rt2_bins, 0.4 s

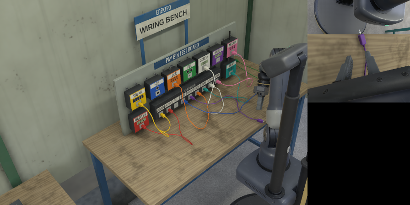R 296 -175 57, -23 45 -86, -29 82 50, 31. Base. Camera -602 1150 1242, 67 -46 -58, -62 -78 -8

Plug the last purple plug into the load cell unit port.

0 118 142 127 80 151 125 184 128 128 128
